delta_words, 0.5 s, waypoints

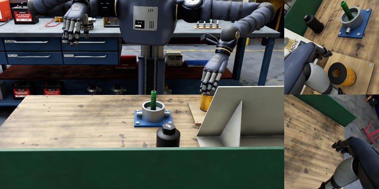R -242 261 1056, 0 100 0, -21 0 -98, 96, tips 15 -12 123, 21 106 124, 4 106 125, -13 107 122, -28 104 102. L 273 437 989, 0 100 0, 64 0 77, 96, tips 15 10 124, 20 -98 126, 4 -104 126, -13 -104 122, -28 -103 103. Camera 551, 0 43 90, 100 -1 0

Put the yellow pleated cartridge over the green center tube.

R right 0 tipaway 0 L right 1 down 19 tipnear 1 tipleft 1 close 23t500485501i501507499m500512500r500513500l500507504
